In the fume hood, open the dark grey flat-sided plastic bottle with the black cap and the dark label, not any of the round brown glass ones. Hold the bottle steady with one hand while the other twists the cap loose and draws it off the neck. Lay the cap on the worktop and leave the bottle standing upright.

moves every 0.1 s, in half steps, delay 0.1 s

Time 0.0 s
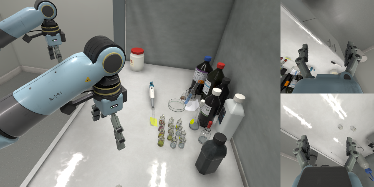C536 R487590332501600500556500417104e424557289 L416590429500600500444500583104e353559387

hold
R506496499501502496500 L502498501
R517492501503502493494 L505496504
R539482503507506482500 L511490509
R562472503511510470487 L518486512
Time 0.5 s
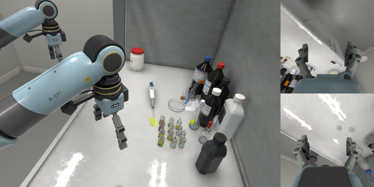C536 R488589332503600501555499417104e424557289 L416590430500600500444500583104e353559387

R584462504514514460500 L525480517
R601452502518516453481 L529476521
R611442502521516448500 L536468526
R615438500522516443480 L540462530
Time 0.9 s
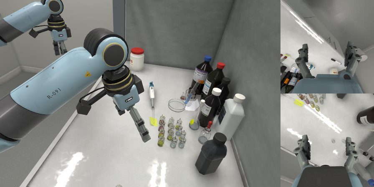C536 R507581333533594510545494411097e426556286 L422586434500600500444500583104e358555391

R615434500523516442500 L543456532
R614432499525516443500 L543454532
R609428498524514445500 L539454528503500500500
R606428495524512445500 L532458523
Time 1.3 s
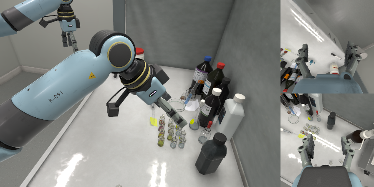C536 R531567333567572518532494405081e430556282 L431577440500600500444500583104e367545397

R596430495523508446500 L526464518
R581440495521506455500 L519470515501498498500
R558452495515502466500 L513478513
R538466497509500476500 L508484509
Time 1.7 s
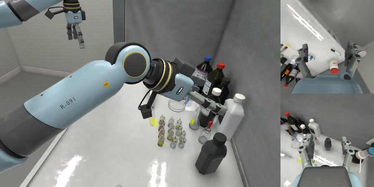C536 R550554332588543522525499403081e434553280 L436570444500600501443499582104e373537401

R520480498506500487500
L500496500
hold
hold
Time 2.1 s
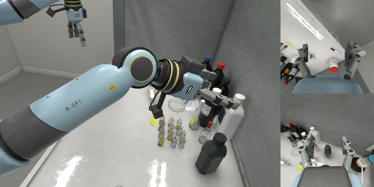C536 R553551332591535524525500403081e436552279 L437568445500600501443499582104e374535402

hold
R498502499 L498502499
R500510500e500510500 L498510499e500510500
R500520500e500522500 L498520499e500522500
R500532500e500534500 L500532500e502534501
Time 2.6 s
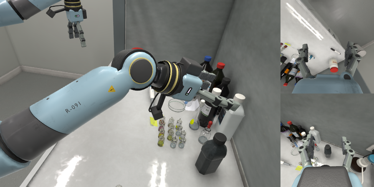C536 R553552332591535524525500403081e435553279 L437570445500600502443499582104e374536402

R498540499e498542499 L500540500e500540500
R498548499e498546499 L500548500e500544500
R498552499e497546500 L498552499e498548499
R500550500e497546500 L498550499e498546499
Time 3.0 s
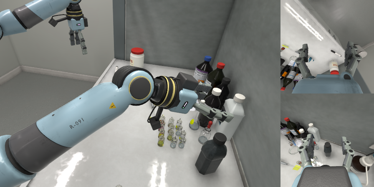C536 R553562332591535524525500403081e435561279 L437579445500600501443499582104e374544402

R500546500e498544499 L498546499e500544500
R500538500e500542500 L500540500e500542500
R498540499e500544500 L500540500e500542500
R498542499e500544500 L500542500e500544500
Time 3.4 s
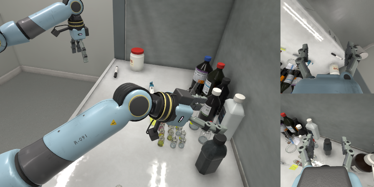C536 R554570332591535524525500403081e435570279 L437588445500600501443499582104e373553401

R498542499e500544500 L498542499e500544500
R500540500e500544500 L498542499e500544500
R500542500e500544500 L498542499e500544500
R498542499e500544500 L498542499e500544500
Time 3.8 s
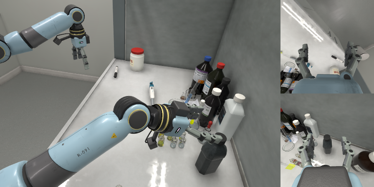C536 R554580332591535524525500403081e435579279 L437598445500600501443499582104e373563401

R498542499e498544499 L500542500e500542500
R498540499e500544500 L500540500e502542501
R500540500e500544500 L500540500e502544501
R500542500e500546500 L498542499e500546500
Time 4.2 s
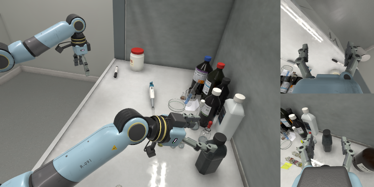C536 R553588332591535524525500403081e435588279 L437606445500600501443499582104e374572401

R500542500e500546500 L498542499e500546500
R498544499e500546500 L498544499e500546500
R498540499e500546500 L500542500e502544501
R498544499e500546500 L500544500e502546501
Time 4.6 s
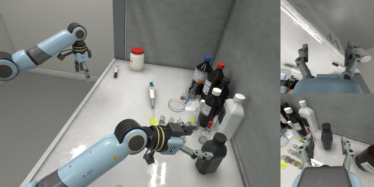C536 R554598332591535524525500403081e435598279 L437616445500600502443499582104e374581401

R500542500e500546500 L498540499e502546501
R500536500e502544501 L498534499e502544501
R498522499e502538501 L498524499e503536503
R498512499e502522501 L500512500e503520503
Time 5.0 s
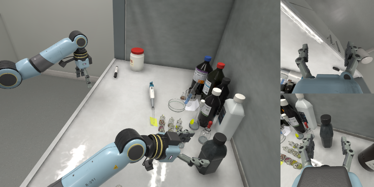C536 R554606332591535524525500403081e436607279 L437624445500600501443499582104e374591402

hold
R500498500
hold
hold
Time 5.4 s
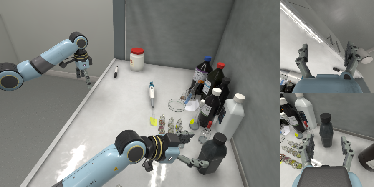C536 R554607332591535524525500403081e436610279 L437625445500600502443499582104e374593402

hold
R507504503
R522510508
R543518514501500498500
R559526519
